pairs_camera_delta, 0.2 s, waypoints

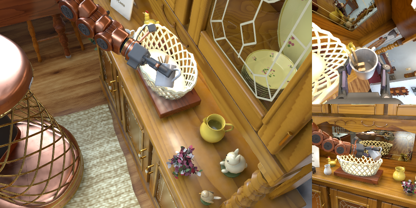R 38 -97 931, 83 55 -6, -8 1 -100, 57. Camera 953, 5 -54 -84

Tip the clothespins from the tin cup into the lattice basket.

position x=+6 y=-15 z=+11 rotation rx=-9.1 ry=-4.4 rz=-0.2 grip=-9
